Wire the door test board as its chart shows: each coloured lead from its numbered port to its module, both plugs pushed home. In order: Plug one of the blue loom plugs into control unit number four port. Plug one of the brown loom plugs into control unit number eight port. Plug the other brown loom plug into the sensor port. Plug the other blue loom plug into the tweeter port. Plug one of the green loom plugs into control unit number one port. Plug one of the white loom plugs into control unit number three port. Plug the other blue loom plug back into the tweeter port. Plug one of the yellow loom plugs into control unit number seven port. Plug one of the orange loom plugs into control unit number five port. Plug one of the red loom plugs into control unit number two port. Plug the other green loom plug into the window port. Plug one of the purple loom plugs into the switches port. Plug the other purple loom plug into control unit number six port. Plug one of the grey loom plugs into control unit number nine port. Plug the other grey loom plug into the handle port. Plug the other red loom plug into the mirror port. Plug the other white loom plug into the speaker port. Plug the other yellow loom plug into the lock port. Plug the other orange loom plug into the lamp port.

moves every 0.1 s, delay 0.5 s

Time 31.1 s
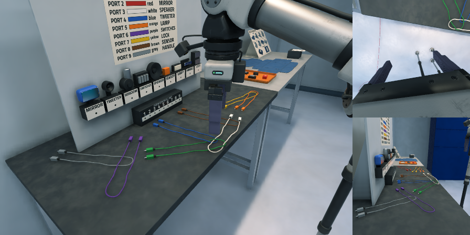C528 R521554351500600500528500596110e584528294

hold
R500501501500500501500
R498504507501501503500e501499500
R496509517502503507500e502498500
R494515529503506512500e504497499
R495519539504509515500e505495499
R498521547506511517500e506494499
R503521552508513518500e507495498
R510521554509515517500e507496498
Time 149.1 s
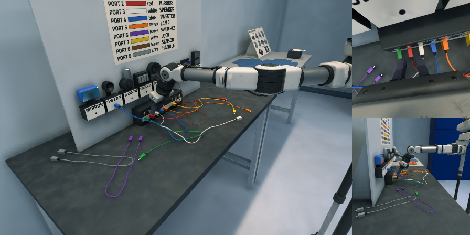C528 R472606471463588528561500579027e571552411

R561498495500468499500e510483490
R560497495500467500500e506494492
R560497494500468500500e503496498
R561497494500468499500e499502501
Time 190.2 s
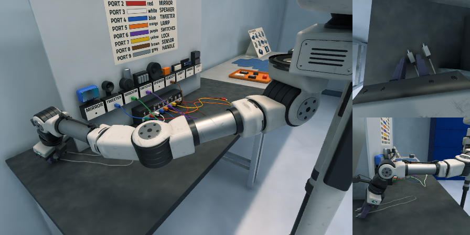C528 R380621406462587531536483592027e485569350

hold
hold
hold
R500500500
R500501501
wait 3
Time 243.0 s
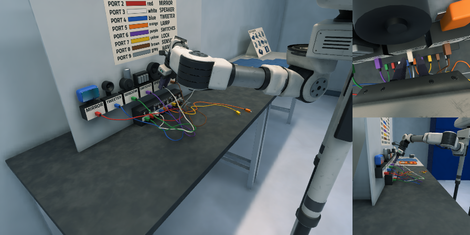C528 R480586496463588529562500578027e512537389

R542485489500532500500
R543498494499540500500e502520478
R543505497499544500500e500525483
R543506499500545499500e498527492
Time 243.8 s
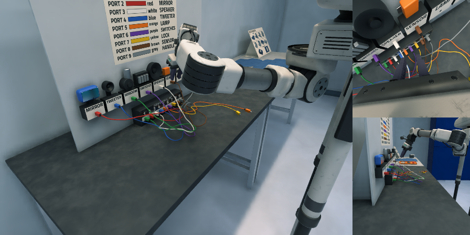C528 R498573491478588542589501546027e515536377

R539512503500544500500e492522527
R538511503500544500500e492516532
R538513502500544500500e494515535
R537511501500544500500e495513540
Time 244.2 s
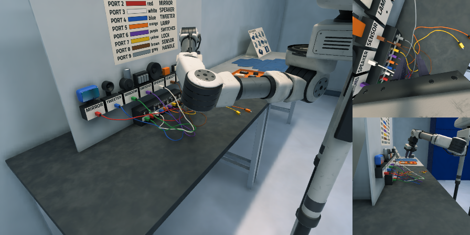C528 R516576491507588546599501484027e514547376

R536511500500544500500e496509539
R534514499500544500500e498509542
R531514498500544500500e500507542
R529515497500544500500e501494538
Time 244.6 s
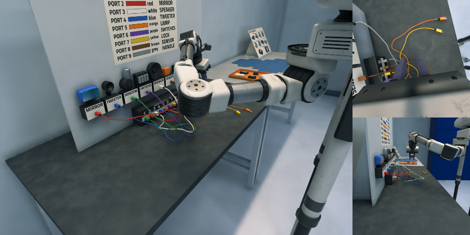C528 R532581493533588533570500429027e510556386

R528518496500543500500e502480536
R527517497500543500500
R526517496500543500500
R525517497500543500500
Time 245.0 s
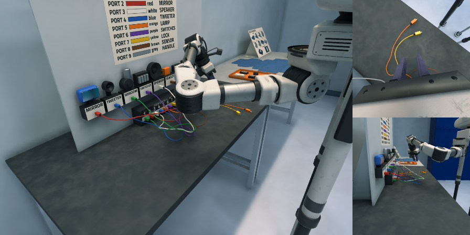C528 R547586493546588507515500401027e508560402

R522516498500540500500
R520515498500536500500
R518515498500531500500
R517516498500525500500e508449522
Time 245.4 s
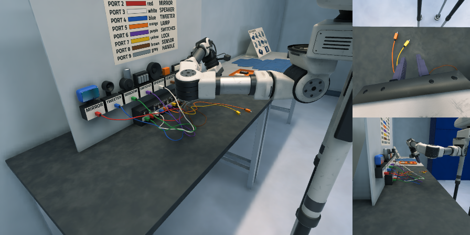C528 R557592492543588482461500408027e509556418

R514516498500516500500e510413516
R509514498501508501500e508441509
R507512498e505490505
R504507500e501502502
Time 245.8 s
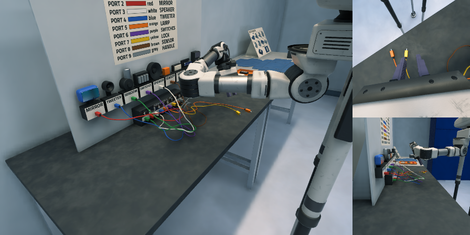C528 R568599491523588459413500451027e513561435

hold
R501501500500500500500
hold
R500501500
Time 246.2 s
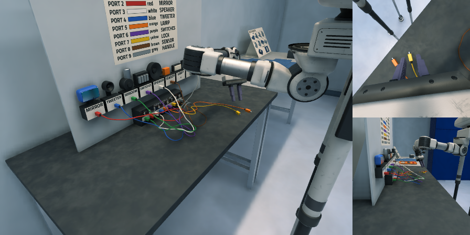C528 R574606490511588454403499476027e516541443

hold
hold
hold
R501512500500498500500
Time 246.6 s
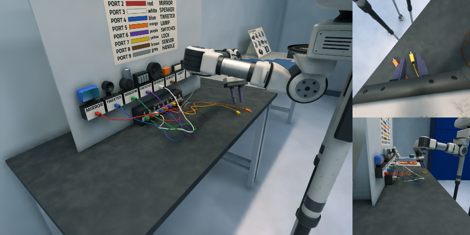C528 R575608490511588454403500477027e517541443

R502524500500497500500
R502528501500497500500
R501523501500498500500e499510501
R500517500e500505501
R500512500
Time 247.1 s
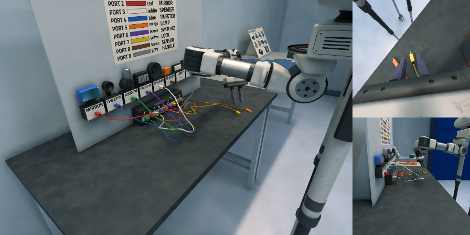C528 R575608490511588454403500477027e517542443

R500508500
R500504500
hold
hold
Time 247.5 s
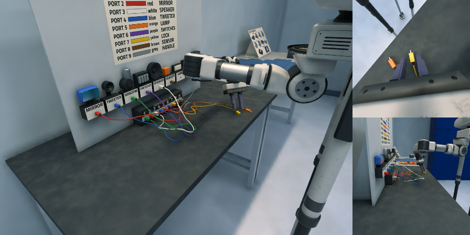C528 R576618490513588455404500473027e516547444

hold
R500500500500500500473
hold
hold
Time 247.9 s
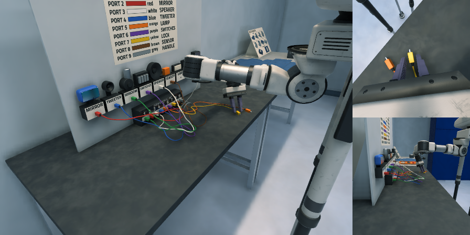C528 R576622490513588455404500473027e516549445

hold
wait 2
R500495500
R500486500
R500476500
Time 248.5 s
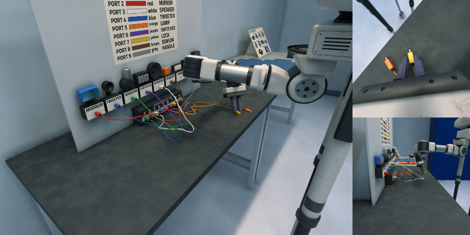C528 R576622490513588455404500473012e516549445

R500470500e500484497
R500474500e500484497
R500486500e501492500
Re501498501
hold
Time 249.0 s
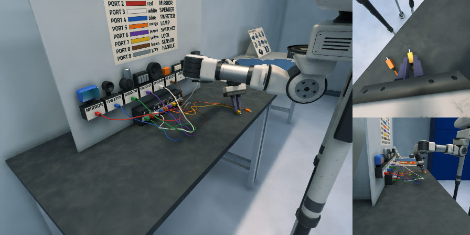C528 R576619490513588455404500473012e516548444

hold
R500497505500489500500
R499493510500476500500
R498490515500465500500e493494482
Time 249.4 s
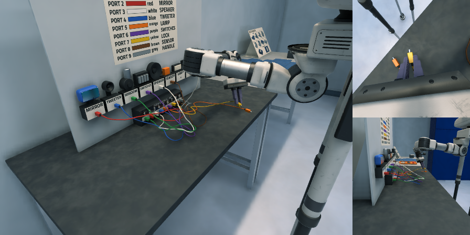C528 R576610490512588455404500473012e516543443

R498488518500459500500e492492478
R497487520500456500500e492492476
R497487521501456500500e492490473
R496487521501456500500e494488474
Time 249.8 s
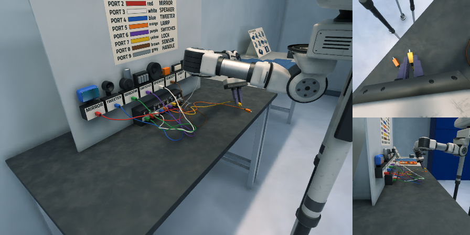C528 R576609490515588455405499468012e516543443

R495487522500455500500e496485475
R494487522500455499500e498483476
R493488523500455500500e500478477
R492488523500455500500e503474480
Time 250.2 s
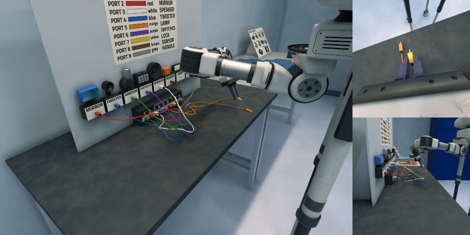C528 R575605498536588470437499423012e513540435

R491488524500455500500e503480484
R490488525500456500500e501490489
R489488526500456500500e499499494
R488488526500455500500e501499502
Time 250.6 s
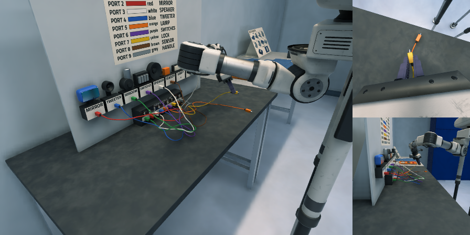C528 R573599507547588498496500400012e512534424

R488489526500454501500e502499509
R488489526501455501500e503499515
R488489525501455500500e504501522
R487488524500454500500e507498528
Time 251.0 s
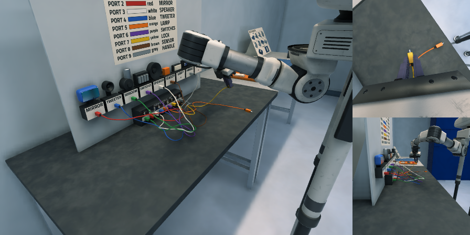C528 R569594516539588526556500417012e513526418

R486488523500454500500e511498535
R484489526500455500500e512504540
R481489530500455500500e516503545
R478492535500459500500e522498547
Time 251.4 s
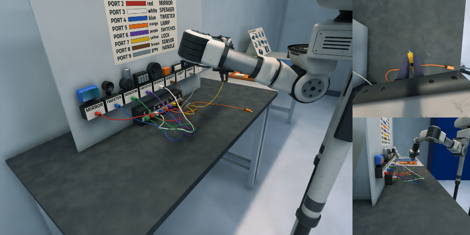C528 R564590527515589544594500467012e514526421

R476494538500465501500e525496544
R476499537500473500500e523501538
R479503533500482500500e519505531
R483507526500491500500
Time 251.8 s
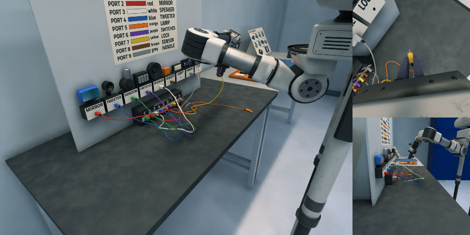C528 R557585537486588545595500530012e517527435

R486508518
R490506511
R494504506
R497502503
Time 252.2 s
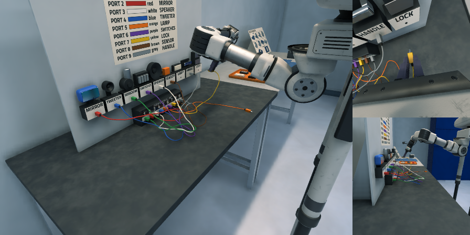C528 R548582552466588532568500573012e526527453

R498501501
hold
hold
hold
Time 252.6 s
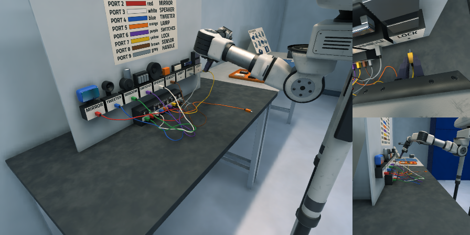C528 R542585560463588529562500578012e529530459

R496500505
R493500510500499500500
R492500510
R493500508
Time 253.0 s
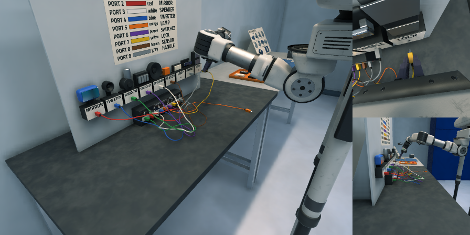C528 R541585561463588529563500578012e529530459

R494499506
R494499505e502498502
R493500505
R492500505
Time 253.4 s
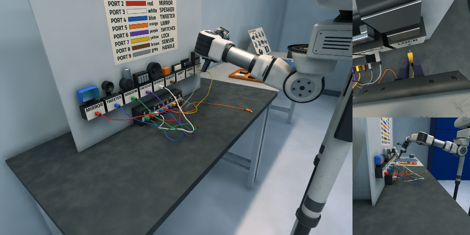C528 R539585564463588529562500579012e529531461

R492500506
R491500507
hold
hold
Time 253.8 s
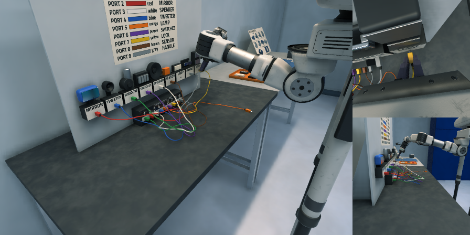C528 R536585566463589529562500578012e530532462

hold
R497500502
R501500499
hold
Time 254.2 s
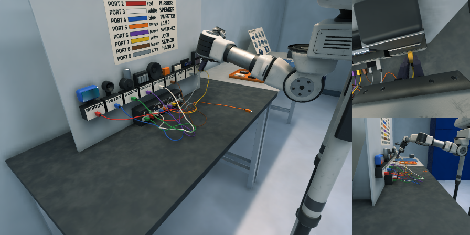C528 R535585567464589528562500578012e531532463

R501500499
hold
R501500499500500500500
hold
R501500499500500500515
hold
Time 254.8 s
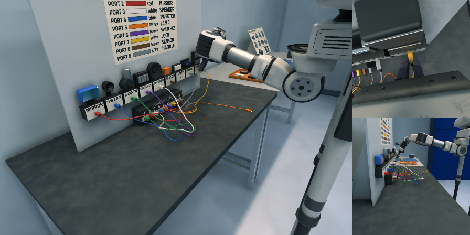C528 R535585567463588529562500578012e531532463

hold
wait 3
R501498499
R504488497
R509477493500501500500e501486495
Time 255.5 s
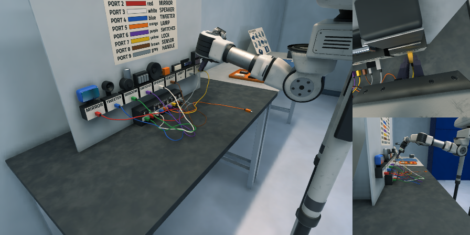C528 R535585567463588530562500578017e531532462

R519471484500508500500e495481485
R527472475500517500500e488482475
R530484472500529500500e480491467
R528497472499538500500e475503464
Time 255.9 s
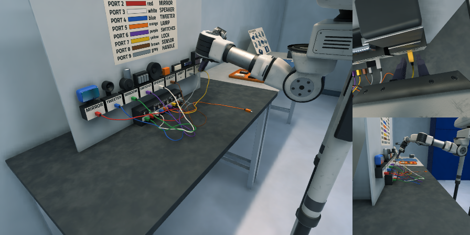C528 R536585567463588529562500578027e531532462

R526505473499543500500e474513465
R526507473500544499500e476519467
R526510473500543499500e478526470
R524511472500543499500e481528473
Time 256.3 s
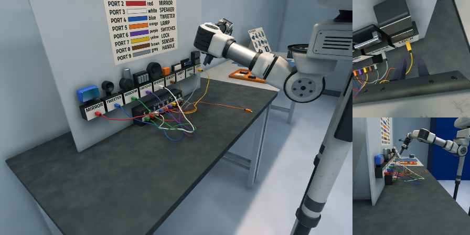C528 R544574559468588535574500567027e529525457

R523513471500544500500e485531479
R522513470500544500500e488533483
R523514469499543499500e491531487
R522513469499543499500
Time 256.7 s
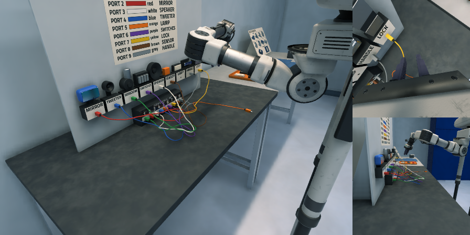C528 R556575548493588547599500514027e519529442

R521513468500543500500
R520514468500543500500e499527502
R519515469500543500500e502522507
R518516470499543500500e504519512
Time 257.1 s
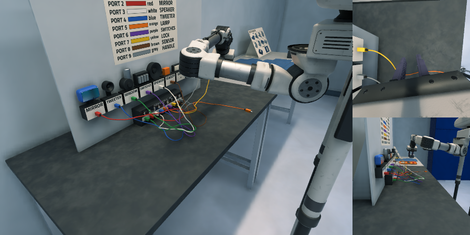C528 R565580536521588542589501454027e513541432

R516517471499543500500e505517514
R515517472500543500500e507515517
R514518473500543500500e508514518
R513519473500543500500e509510520
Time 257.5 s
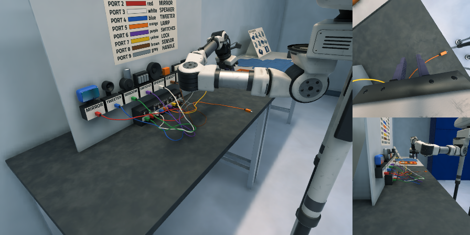C528 R574586523541588522546501411027e511553430

R511518475499540500500e509509519
R510516477499536500500e508505517
R510515480500532500500e505493513
R509516482500527500500e504489511
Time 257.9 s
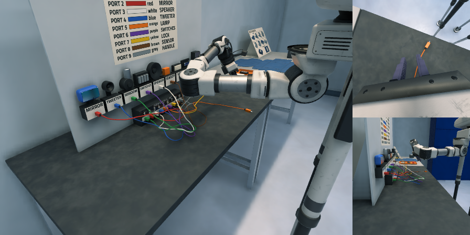C528 R581593511546588494486500401027e513560435

R507516486500518500500e504496508
R506516489500510500500
R504512493
R502508496
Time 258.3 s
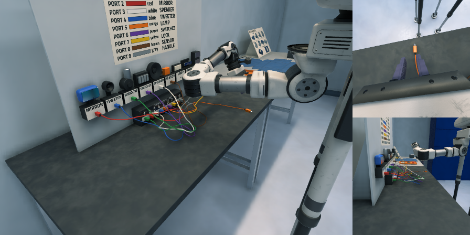C528 R586600501536588470436500423027e516564443

R501504498
hold
hold
hold
